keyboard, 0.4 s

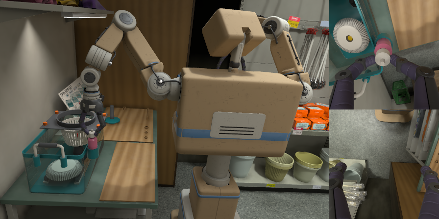R 379 238 1276, 0 100 0, -100 0 -5, 126, tips 0 -74 146, 0 74 147. L -259 455 852, -2 100 0, 97 2 -23, 20, tips 0 16 145, 0 -20 145. Base. Camera 711, 3 37 93, 100 -7 0

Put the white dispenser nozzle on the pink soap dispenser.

L> a2 f2 s1 e36 x14
